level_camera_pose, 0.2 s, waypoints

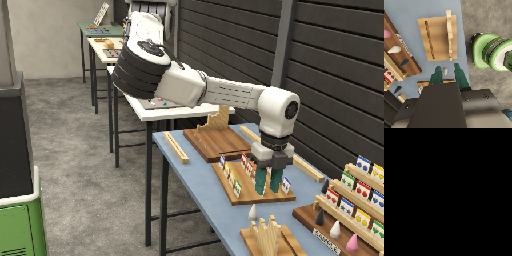R 220 495 820, 0 100 0, -95 0 -30, 32. Base. Camera 671, 2 38 92, 100 -5 0
R555624455500600500405500470032 B500500500

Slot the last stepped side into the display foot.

R554625448500600500402500478032
